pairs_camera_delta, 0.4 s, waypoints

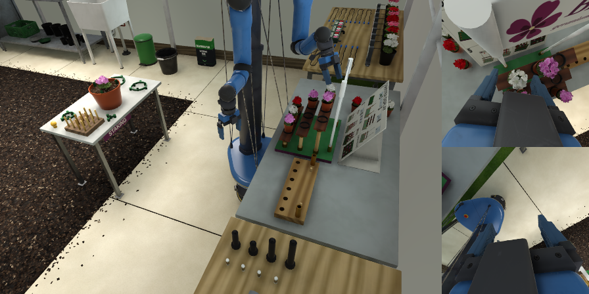R 46 -74 1489, 8 75 66, -80 44 -40, 94. L 566 -340 1506, 35 90 27, -81 43 -40, 72. Base. Camera 1097, -8 -75 -66

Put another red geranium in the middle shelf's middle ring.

R: position x=+0 y=+0 z=+0 | L: position x=+32 y=-39 z=+33 rotation rx=+1.4 ry=-1.2 rz=+0.5 | base forward=+0 left=+0 turn_left=+0.0
